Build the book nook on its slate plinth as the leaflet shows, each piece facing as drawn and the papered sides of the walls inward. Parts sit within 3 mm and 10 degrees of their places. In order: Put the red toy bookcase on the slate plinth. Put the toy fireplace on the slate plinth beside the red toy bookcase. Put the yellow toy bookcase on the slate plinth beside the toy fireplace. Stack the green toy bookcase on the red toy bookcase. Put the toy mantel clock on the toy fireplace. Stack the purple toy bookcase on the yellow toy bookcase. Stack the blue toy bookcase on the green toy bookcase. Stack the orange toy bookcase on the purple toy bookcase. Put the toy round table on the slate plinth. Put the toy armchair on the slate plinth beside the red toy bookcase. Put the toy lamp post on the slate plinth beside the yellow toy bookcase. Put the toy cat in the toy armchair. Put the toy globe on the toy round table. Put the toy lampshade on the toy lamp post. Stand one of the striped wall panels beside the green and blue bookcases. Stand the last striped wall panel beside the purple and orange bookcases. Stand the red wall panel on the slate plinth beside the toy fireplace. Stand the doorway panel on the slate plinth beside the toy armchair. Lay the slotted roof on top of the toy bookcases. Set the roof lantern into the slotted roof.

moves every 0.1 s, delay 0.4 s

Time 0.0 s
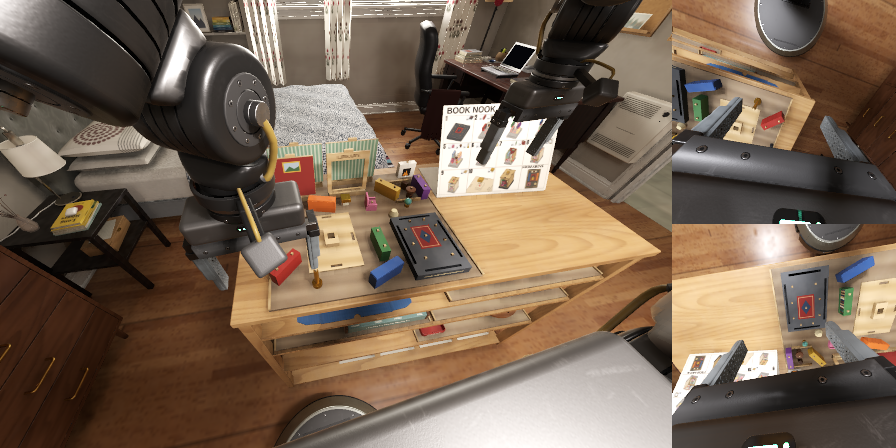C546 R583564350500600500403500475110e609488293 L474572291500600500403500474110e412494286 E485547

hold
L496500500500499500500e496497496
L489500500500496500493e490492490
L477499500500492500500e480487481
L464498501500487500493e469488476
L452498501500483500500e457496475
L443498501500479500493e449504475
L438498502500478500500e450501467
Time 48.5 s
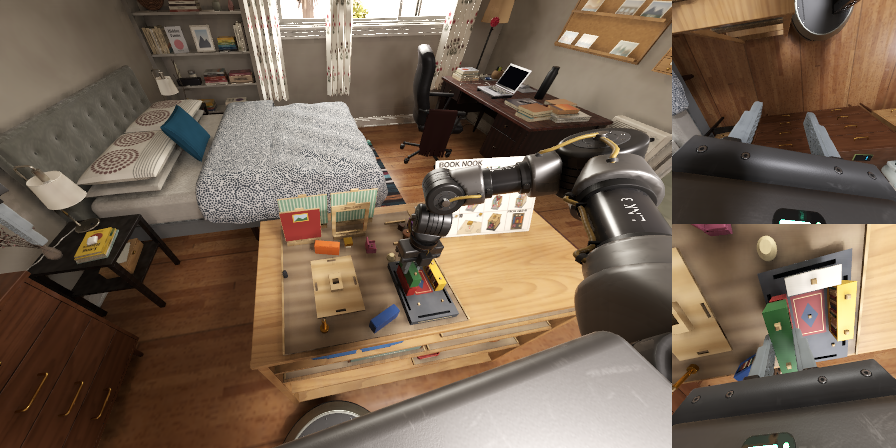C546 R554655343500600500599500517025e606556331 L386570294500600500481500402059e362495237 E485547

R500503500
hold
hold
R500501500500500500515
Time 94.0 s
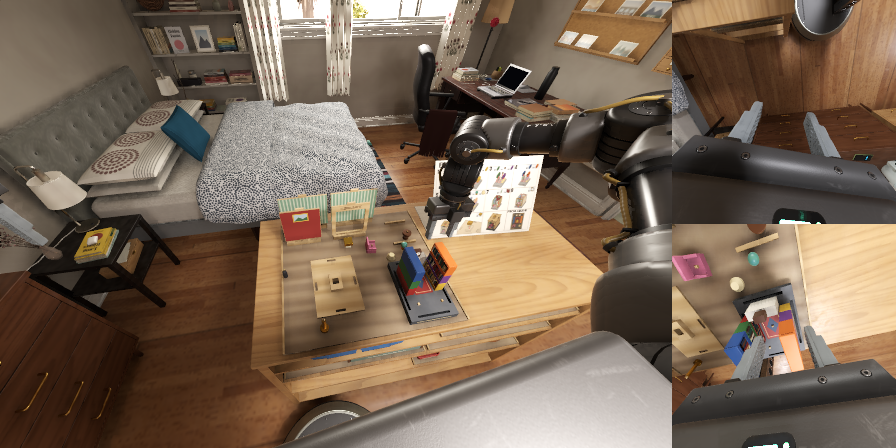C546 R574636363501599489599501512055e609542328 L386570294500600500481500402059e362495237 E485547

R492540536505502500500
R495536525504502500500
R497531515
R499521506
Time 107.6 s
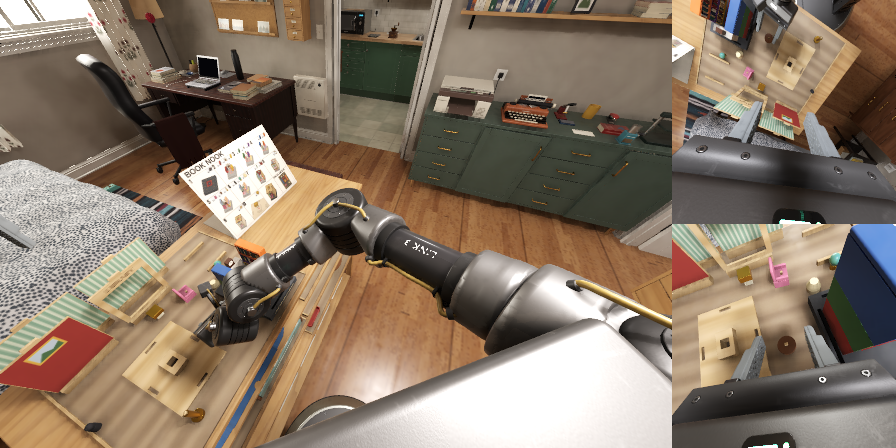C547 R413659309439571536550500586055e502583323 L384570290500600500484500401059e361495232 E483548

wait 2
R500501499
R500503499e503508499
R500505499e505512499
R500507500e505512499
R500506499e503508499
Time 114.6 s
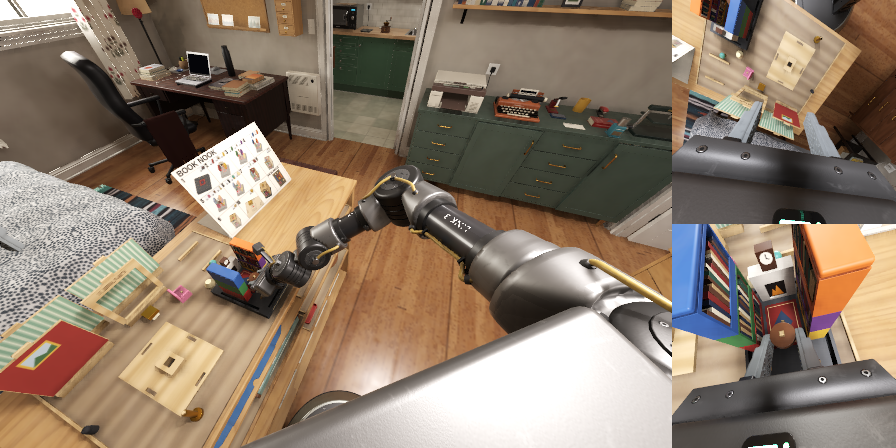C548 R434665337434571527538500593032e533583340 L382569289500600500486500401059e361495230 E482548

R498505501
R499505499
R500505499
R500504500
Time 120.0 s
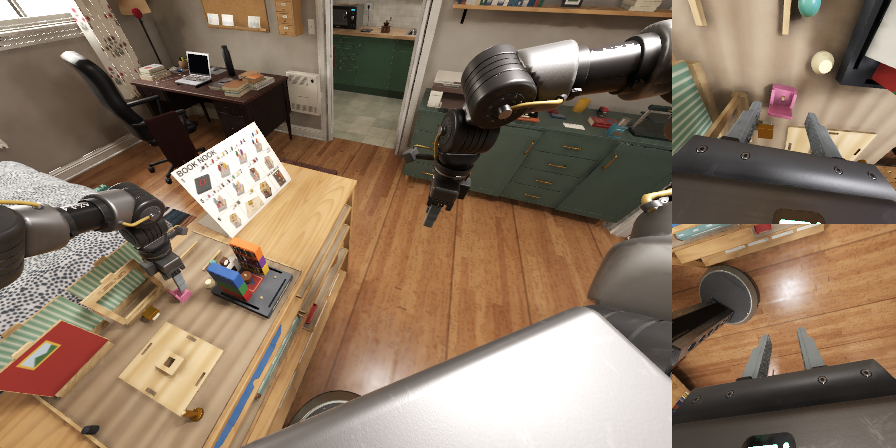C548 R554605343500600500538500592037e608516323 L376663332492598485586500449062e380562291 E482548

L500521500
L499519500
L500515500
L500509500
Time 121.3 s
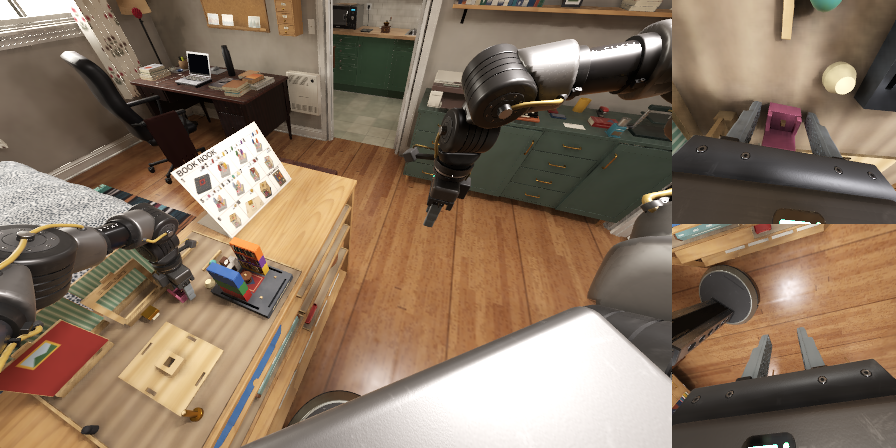C548 R554605343500600500538500592037e608516322 L376678332492598485586500449062e385574292 E482548

L500500499500500500490
hold
hold
L500500500
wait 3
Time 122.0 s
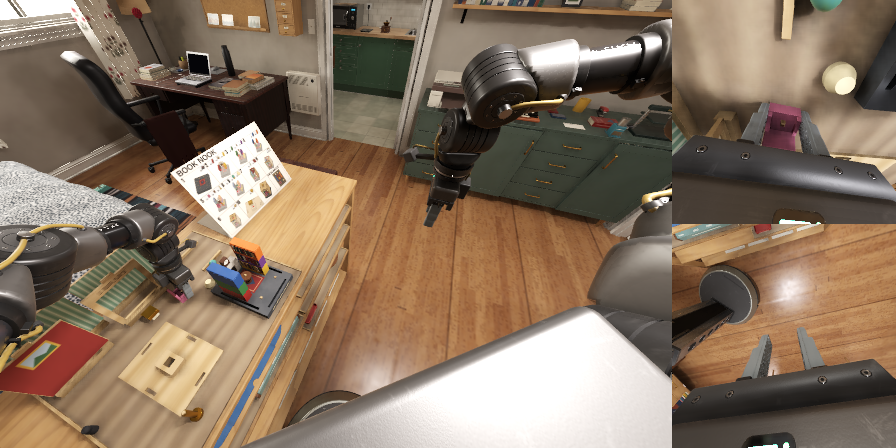C548 R554605343500600500538500592037e608516322 L376678332491598485586500449041e385574292 E482548

hold
L501497500
L502492500501501500500
L508482499501505500500
L514473497500509500500
L524461497499514500500
L531452496499519500500
L537447496499522500500
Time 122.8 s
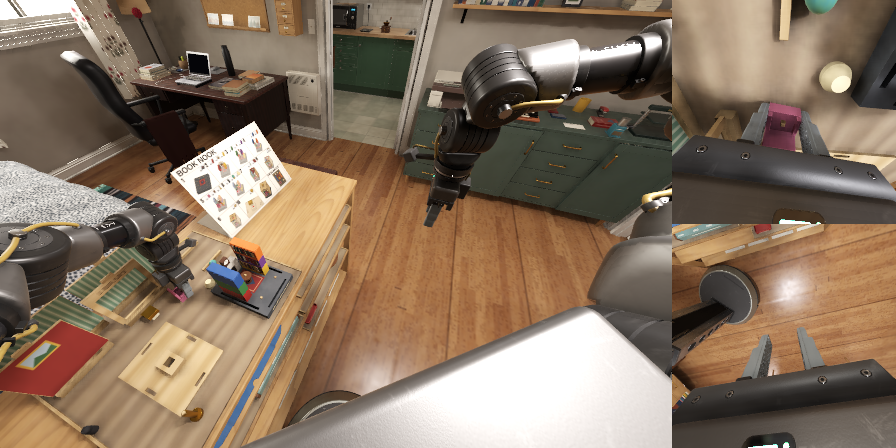C548 R554605343500600500538500592037e608516322 L376676332491599486586500448041e384573292 E482548

L539445495499524500500
L539445495499524500500
L540446495500525499500e512454503
L543453495499526499500e518453504
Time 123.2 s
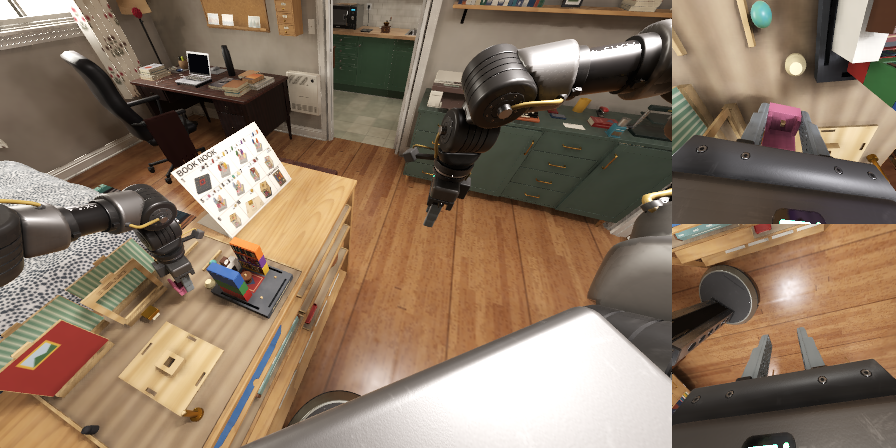C548 R554605343500600500538500592037e608516322 L387660331488599488572500431041e380560291 E482548

L548460494499529500500e525459507
L554472494499533500500e530471510
L559482494500536500500
L560493493499537500500
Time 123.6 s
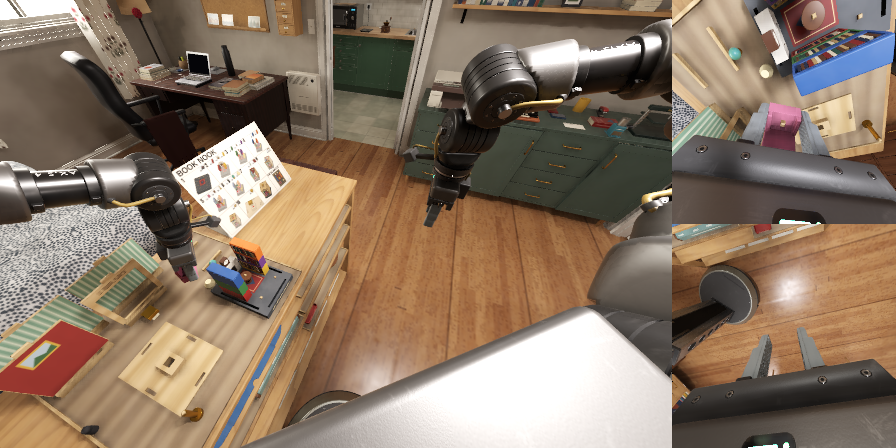C548 R554605343500600500538500592037e608516322 L403638329485599493545501410041e381543291 E482548

L557501493499535500500
L546513495500528499500
L532524496500520499500
L517536498500511499500
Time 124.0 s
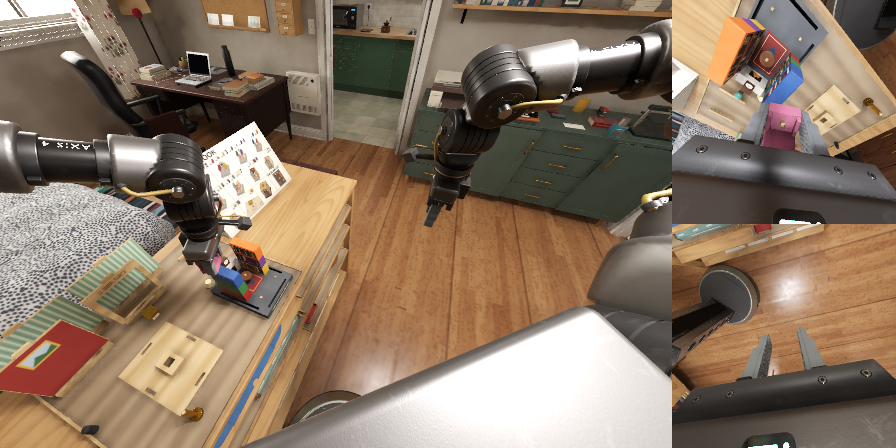C548 R554605343500600500538500592037e608516322 L424628326482598501499500400041e392529295 E482548

L506544499e507537510
L500547500500501500500e503541508
L499548500
L500546500501500500500
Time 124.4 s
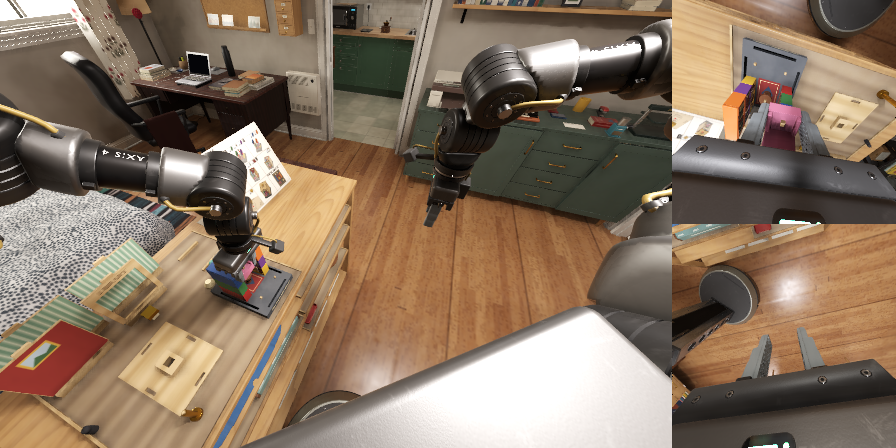C548 R554605343500600500538500592037e608516323 L441634324484599506464500407041e404531300 E482548

L501542500
L500535499
L500528499
L499518500
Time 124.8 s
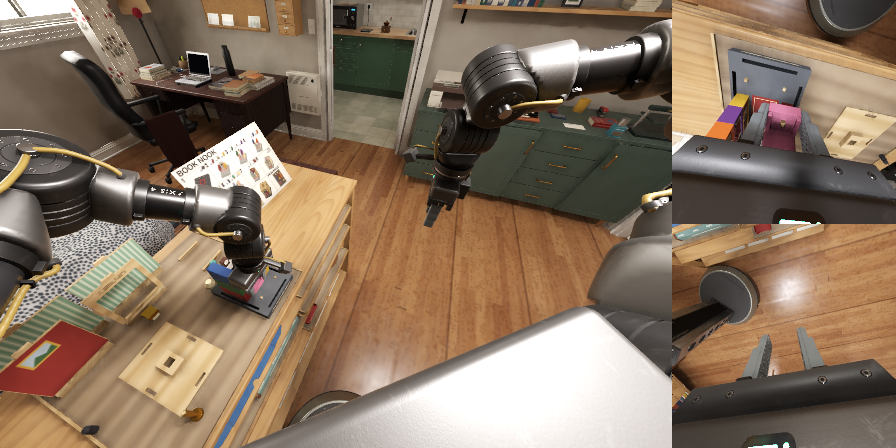C548 R554605343500600500538500592037e609516322 L442654324484599506462499408041e407547304 E482548

L500510500
hold
hold
hold
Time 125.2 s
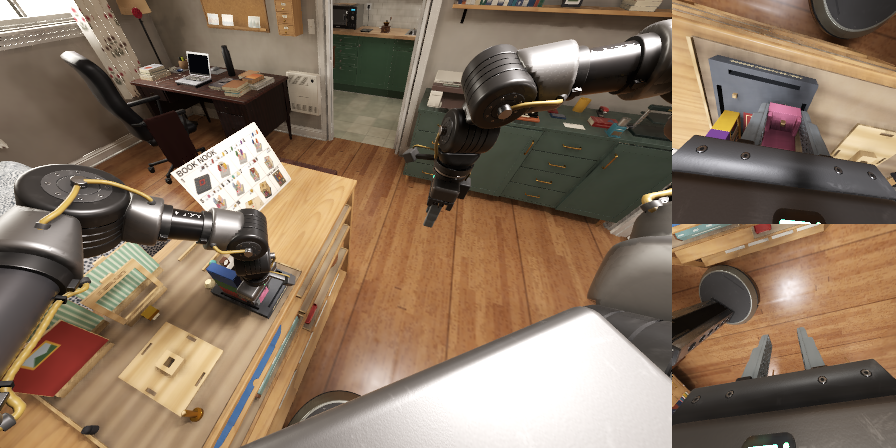C548 R554605343500600500538500592037e608516322 L442667324484599506462500407041e409559304 E482548

hold
hold
hold
hold
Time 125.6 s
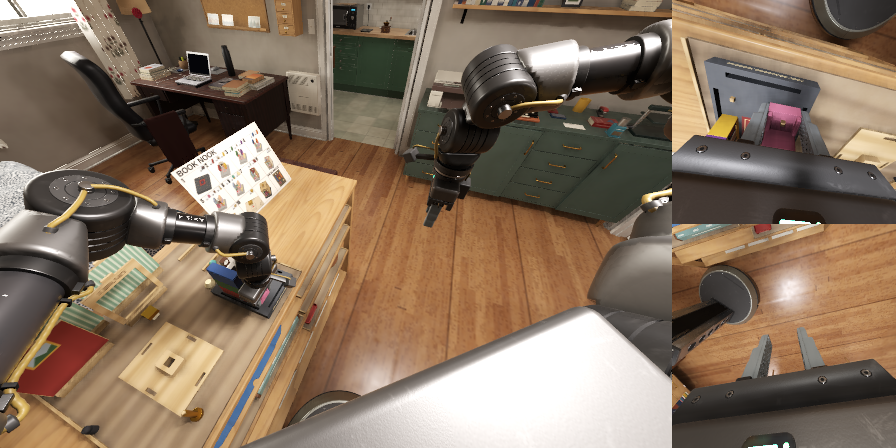C548 R554605343500600500538500592037e608516322 L442669324484599507462500407041e409561304 E482548

L500500500
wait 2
L500501500
L500503500
L499505500
L499505500e498507499
L500505500e496510498
L500505500e497512498
L500505500e497509498
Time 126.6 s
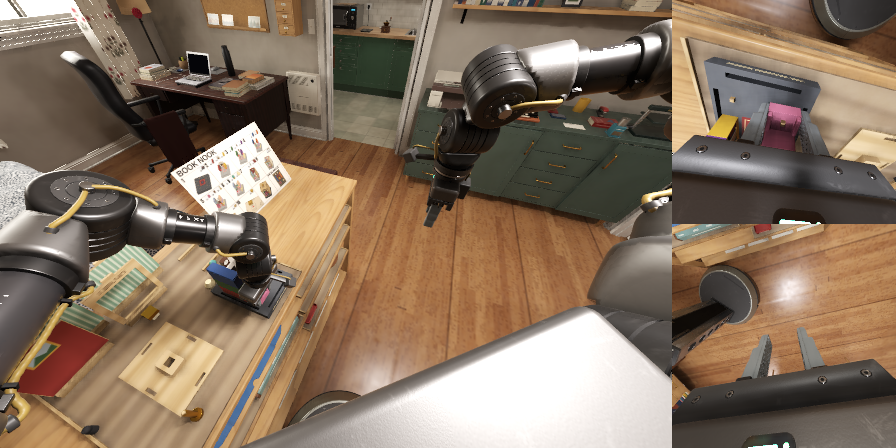C548 R554605343500600500538500592037e608516322 L442669324484599507462500407041e409562304 E482548

L500505500
L500503500
hold
hold
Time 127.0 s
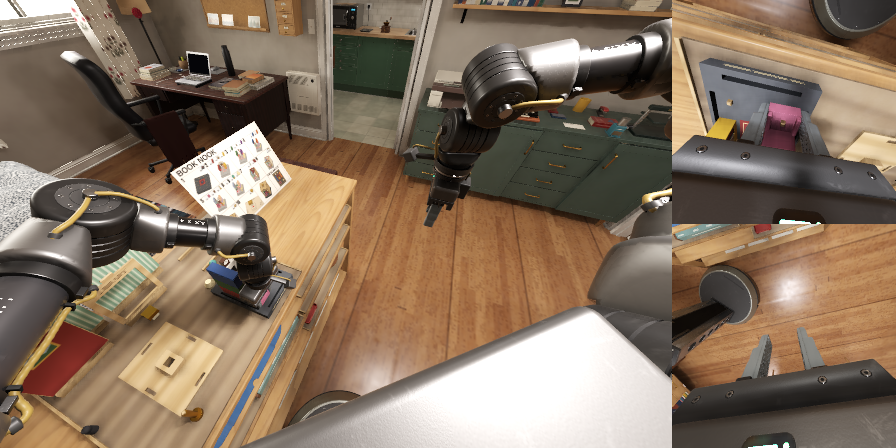C548 R554605343500600500538500592037e608516322 L442671324484599507462500407041e408566304 E482548

hold
L500501500500501500515
L500500500
hold
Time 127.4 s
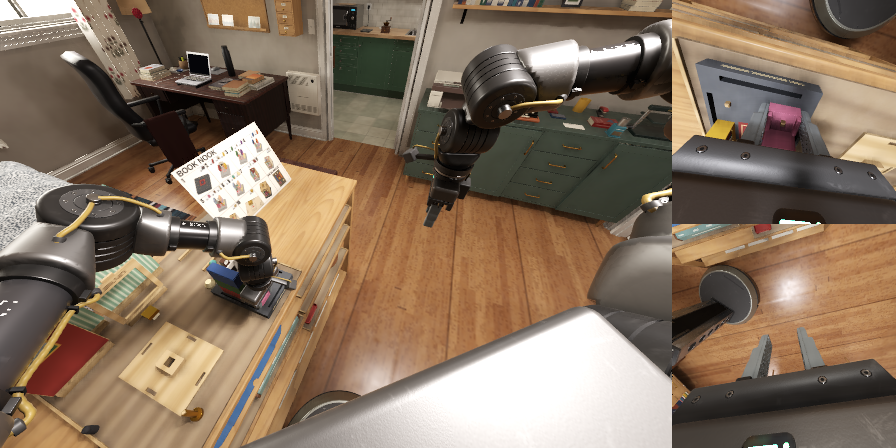C548 R554605343500600500538500592037e608516323 L442672324484598506462500407041e408566304 E482548

L500499500
L500496500
L500491500
L500482499500499500500
L500474498500498500500
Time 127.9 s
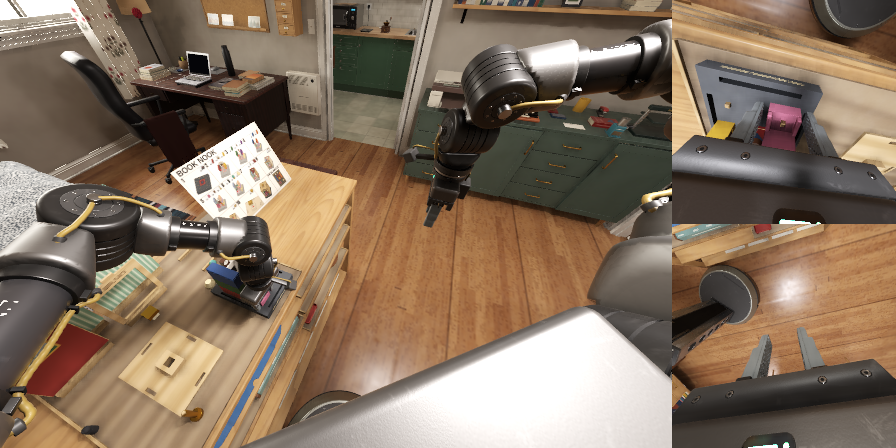C548 R554605343500600500538500592037e608516322 L442672324484598507461500408056e408566304 E482548

L497469493500493500497
L494470486500487501493
L490476476500478502500e491483498
Re499500500 L487485467500471502494e494482498
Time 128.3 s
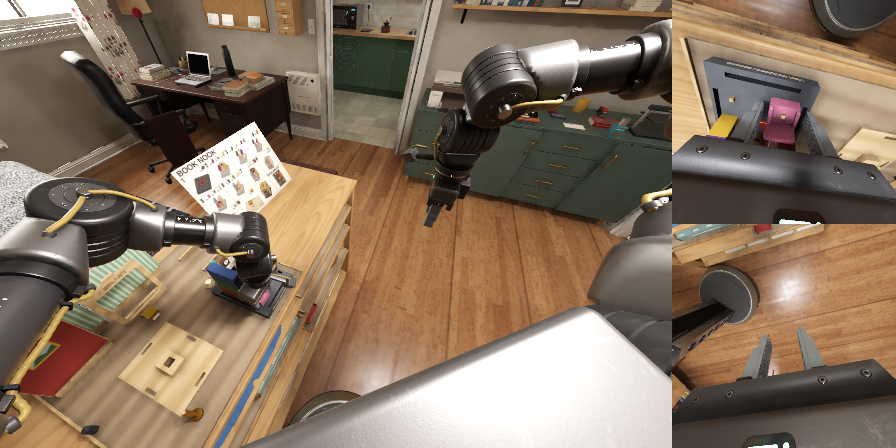C548 R554605343500600500538500592037e608516322 L442666324484598507463500407056e407561304 E482548

L485492460500465503500e492489497
Re500500500 L484496456499461503495e489495496
L483498456499460503500e487494495
L483498456498459503497e484494494
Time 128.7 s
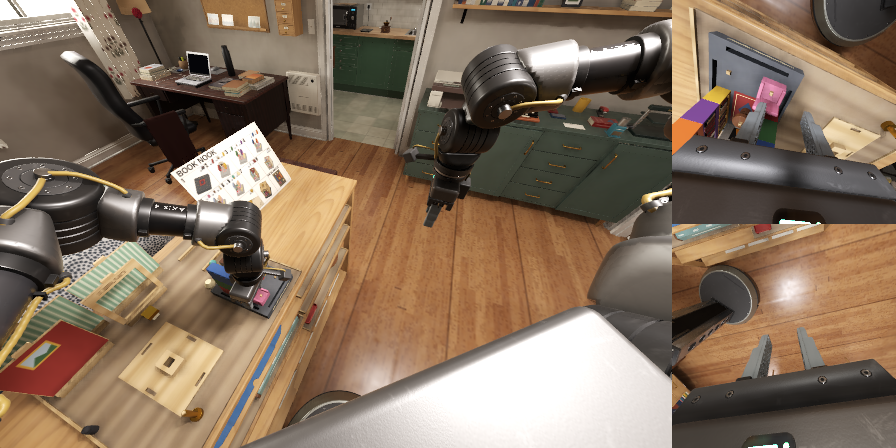C548 R554605343500600500538500592037e608516322 L439656317481598503484500401043e404555303 E482548

L483497455498459503500
L483497455497459503500
L483500455497460503500
L483498456497460502500
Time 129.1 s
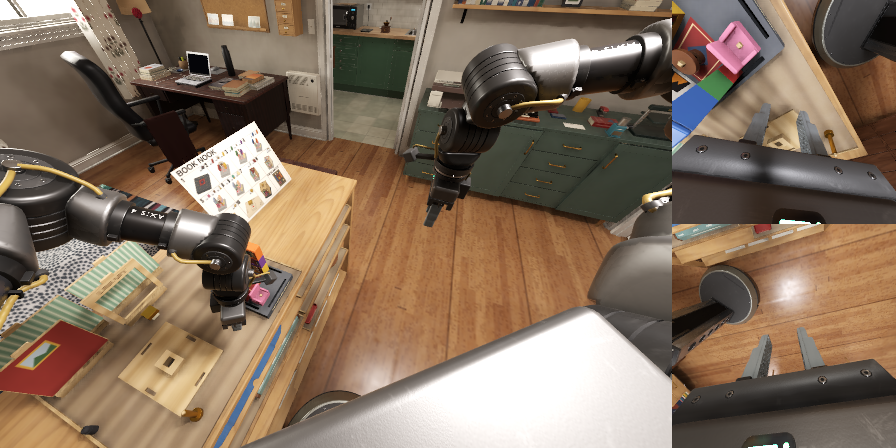C548 R554605343500600500538500592037e608516322 L432654298479597490543500410035e398551301 E482548

Re500500499 L483498455497460501500e458505474
L483498455497460501500
L484498457496461501500
L485499459496463500500
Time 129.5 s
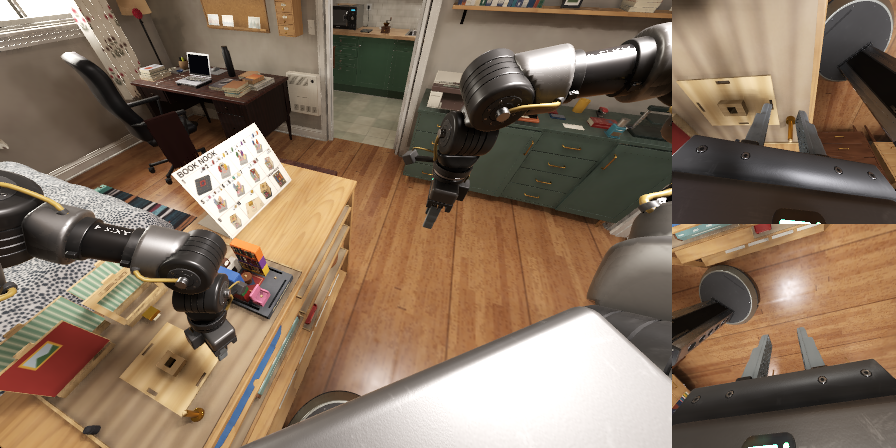C548 R554606343500600500538500592037e608517323 L426655282484596478581500441035e389554297 E482548

L487502467497470500500
L490505475498477500500
L495506486499486500500
L498505493499494500500
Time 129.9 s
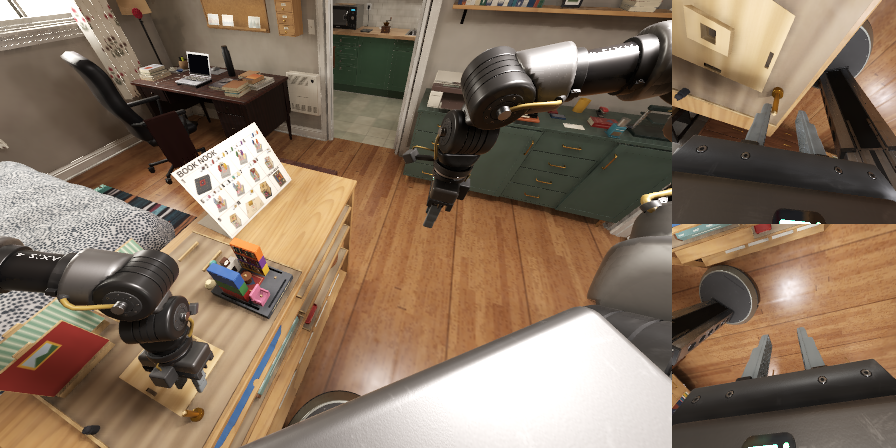C548 R554605343500600500538500592037e608516323 L419653265498595468600500492035e371556285 E482548

hold
L500501500500500500500
hold
hold
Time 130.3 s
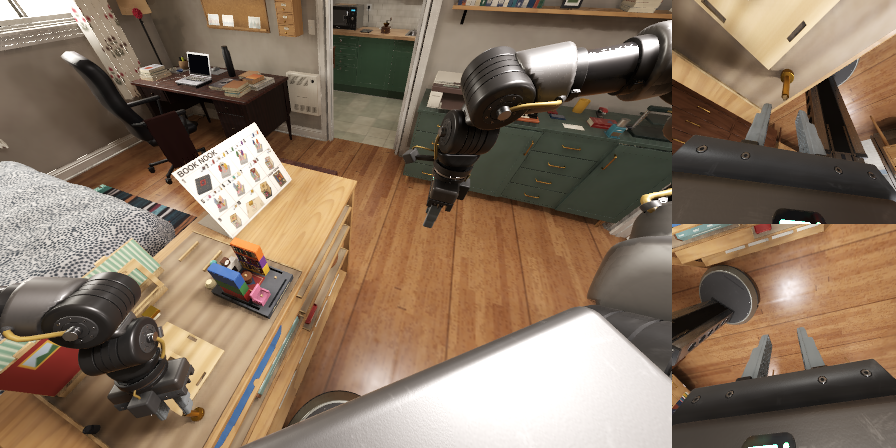C548 R554605343500600500538500592037e609516323 L416655256507594467598500521035e359559272 E482548

hold
L500501500500501500500
L501503500500503500500
L501507499500505500500
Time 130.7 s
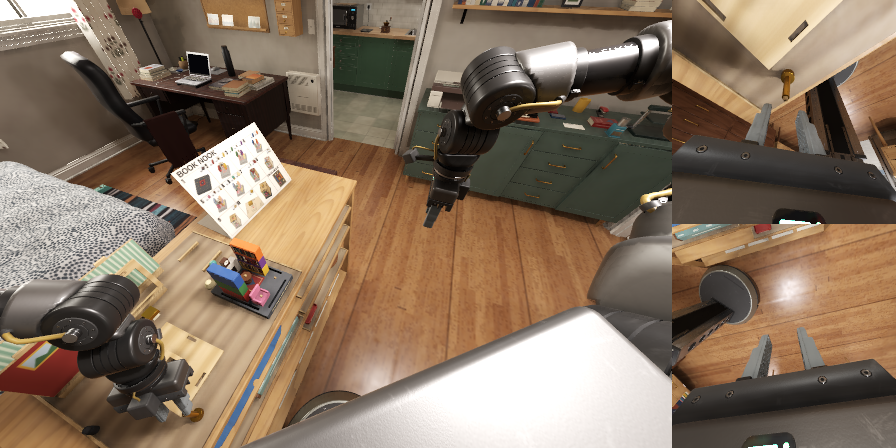C548 R554606343500600500538500592037e608516323 L415656256507594467598500522035e358560271 E482548

L501510499500506500500
L500515499500505500500e506509507
L499518500500503500500e505513504
L500520499e502520499
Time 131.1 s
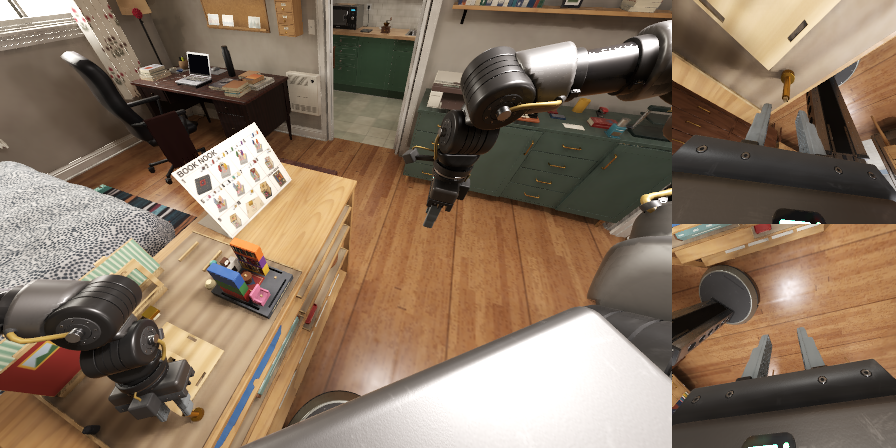C548 R554605343500600500538500592037e608516323 L415657255506594467598500518035e359561272 E482548

L500519500e499523494
L500515500e499519494
L499510500
L500505500
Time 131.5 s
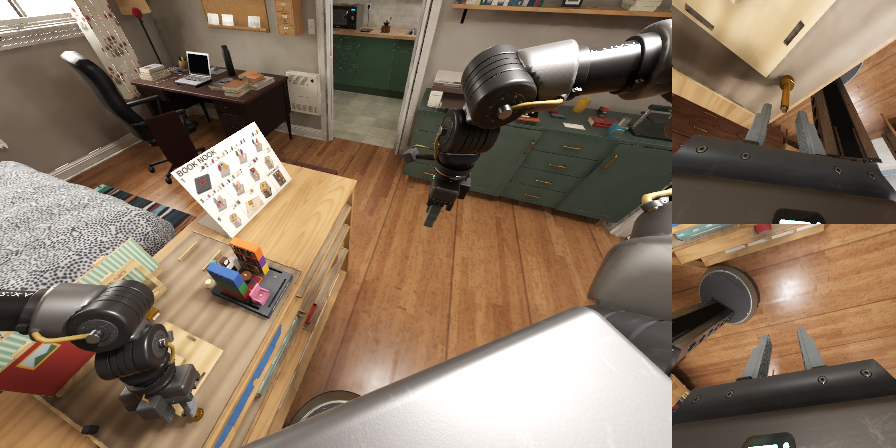C548 R554605343500600500538500592037e608516322 L415662255505594466599500513035e361564274 E482548

hold
hold
L500500500500500500465
hold
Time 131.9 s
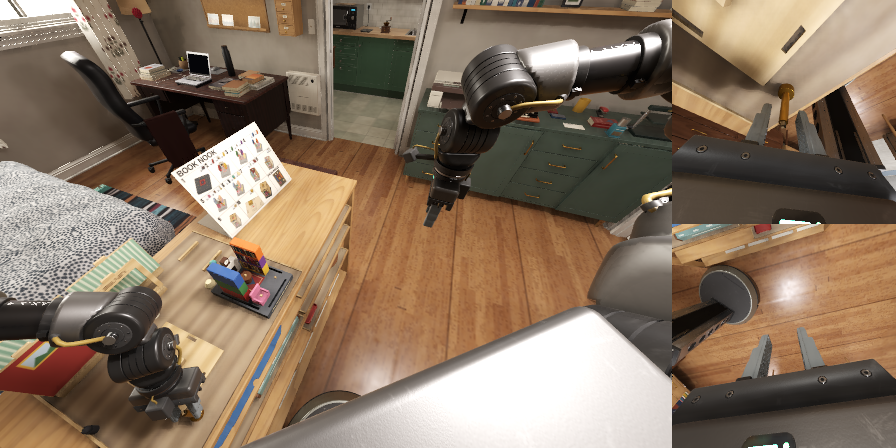C548 R554605343500600500538500592037e608516323 L415668255505594466599500513035e361572272 E482548

hold
hold
hold
hold
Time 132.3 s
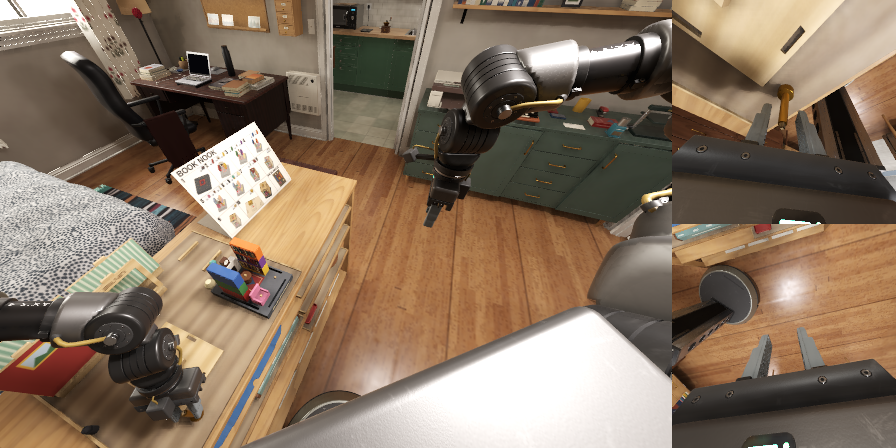C548 R554605343500600500538500592037e608516322 L415668255505594466599500513025e361572272 E482548

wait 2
L500497500500501500500
L501493503500503500500
L504487510500508500500
L507481518500515500500
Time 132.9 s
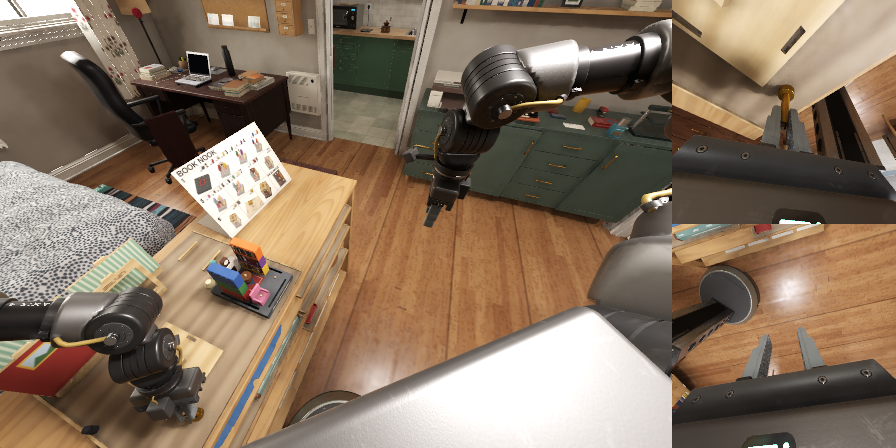C548 R554605343500600500538500592037e608516322 L415668255505594466599500513011e361572272 E482548

L511474530500525500500
L515469539500533500500e542467544
L517467546500538501500e555454549
L517466548500540501500e557452541
